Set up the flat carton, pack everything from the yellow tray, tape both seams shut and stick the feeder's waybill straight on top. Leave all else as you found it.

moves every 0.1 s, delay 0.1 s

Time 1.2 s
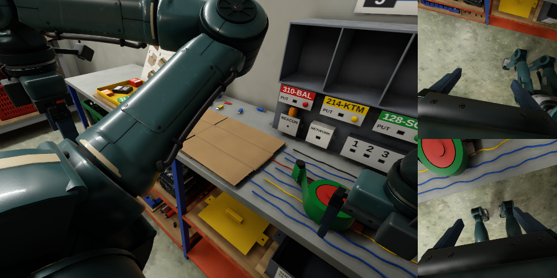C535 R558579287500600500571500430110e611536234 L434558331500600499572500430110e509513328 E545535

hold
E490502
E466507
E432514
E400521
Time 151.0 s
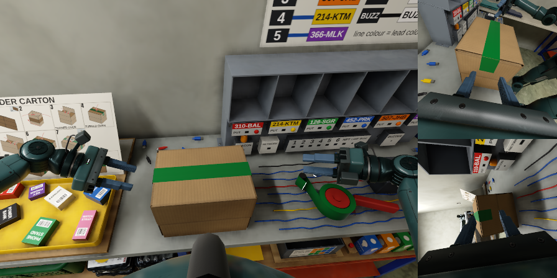C544 R567615344409527532532594512052e598605252 L450619333587549508510499400050e379574259 E500544

R467488497522476508500 L510518500501500489500
R468490497522476508500 L510517500501500489500
R470491496522476508500 L511517500501500488500
R473496496524479506500e490489530 L508513501501499491500
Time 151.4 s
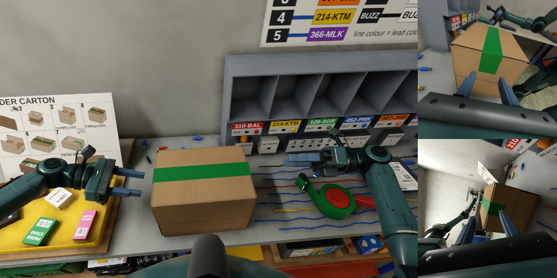C544 R551610342400508500507584553052e589603269 L455628333595531508509499400050e387586259 E500544

R477504497526484503500e494490521 L504507500
R482512498529489499500 L501502500500500499500
R485519499532493496500
R488524499533495495500 L500499500
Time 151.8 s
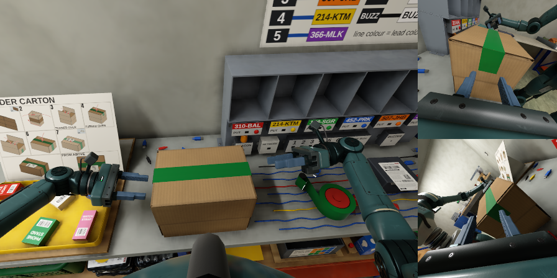C544 R543614342402511486494555583052e586601275 L456629333596527509509499400050e389588260 E500544

R489525499533496495500
R489525499533497495500
R488526500533497495500
R491520500526497496500
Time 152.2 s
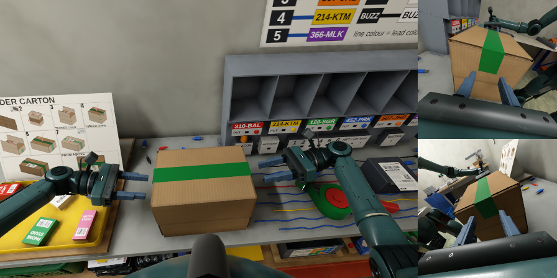C544 R538625341404524489492511599052e584603273 L456629333596527509509499400050e389588260 E500544

R496510500513498497500
hold
hold
hold
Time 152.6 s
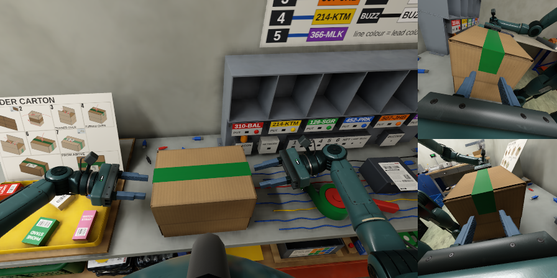C544 R537627341404528491490499600052e584604272 L456629333596527509509499400050e389588260 E500544

hold
hold
R500499500
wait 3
R495507500 L505505501
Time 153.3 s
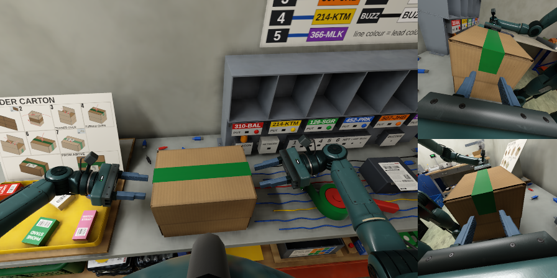C544 R537627341404528491490499600052e584604272 L456629333596527509509499400050e389588260 E500544

R489513501500500501500 L510509503501500500500
R486515501 L512509503
R487512501 L511507502
R488507500 L511505501500499501500
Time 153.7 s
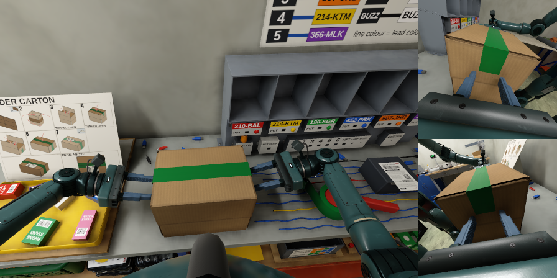C544 R533632341404527491490500600052e582604272 L460632334596527509509500400050e391590261 E500544

R490503499 L510502501
R494501499 L506500501
L504500501
hold
hold
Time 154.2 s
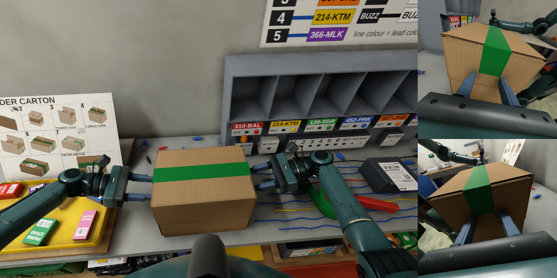C544 R530633342404527491491499600052e580605272 L462633335595528510510500400050e392591261 E500544

R495487498490500502500 L504487501491500496500
R495475498481500503500 L504475500482500493500e496492507
R495474499476500504500 L505474501478499491500e497492508
R495482498475501504500 L505481500477498491500
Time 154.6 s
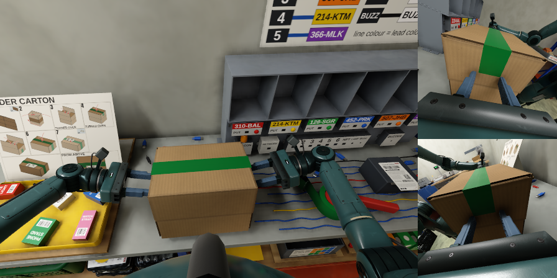C544 R530626342403522487492521598052e580604274 L462626334597522505510479403050e391589263 E500544

R495488498475502504500 L505487500476498491500
R495491498475502504500 L505490500476498491500
R495494498475503504500 L505494500477497492500
R495497498475503504500 L505496500477496492500e507509497
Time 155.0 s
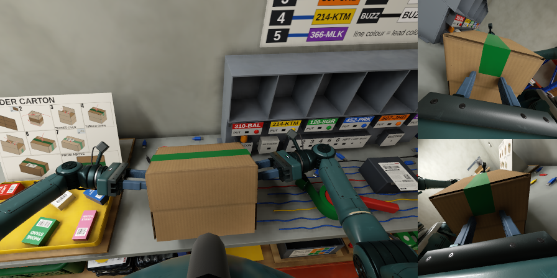C544 R530622341402511485493553584052e579603275 L462622334599511502508447416050e392589265 E500544

R496500498475504503500 L505499500476496492500e510514493
R496501499476504503500 L505501500476495493500e511516491
R496503498476505502500 L505503500476495493500e510514491
R495504499476505502500 L504505499476495494500e509512490
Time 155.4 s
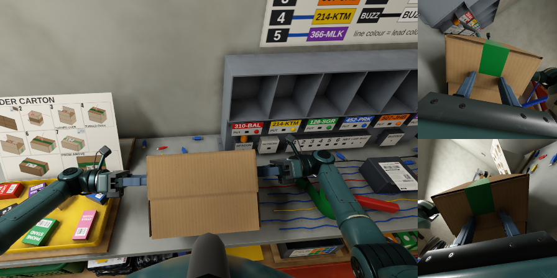C544 R530623341401503489495579561052e578605274 L463622334600502507506421439050e396595261 E500544

R495506498475505501500 L504506499476495495500e507511490
R496506499475506501500 L504506500476494495500e504508490
R496506499476506500500 L504506500476494495500e504508488
R496505498476506500500 L504505500476494496500e502506488
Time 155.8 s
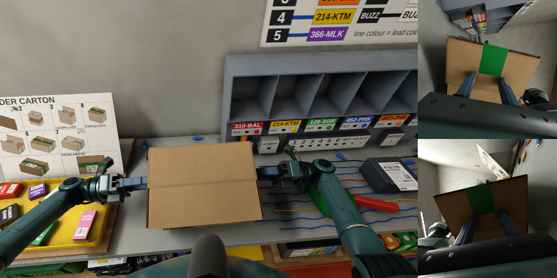C544 R530625341400499497498595530052e578607270 L462625334599498515503405470050e398598257 E500544

R496505498476507499500 L504505499475494497500e500504487
R496506498476506499500 L504505500475494497500e500504487
R496506499475505498500 L504506500476495497500e499502491
R496506499475503497500 L504506500475497498500e496498496
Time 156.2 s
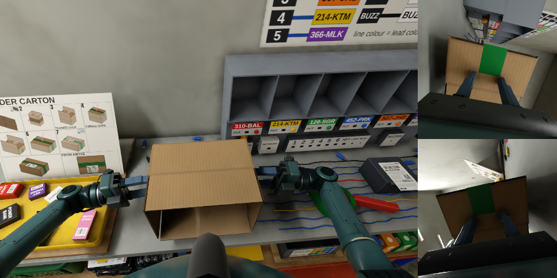C544 R530628340400501505501600495052e578609264 L462628334597501523499400505050e398599253 E500544

R495506498475502497500 L504505499475498498500
R495506498475502497500 L504505499475498498500
R496506498475502497500 L505506499475498499500
R496507498475502497500 L505506500475499499500
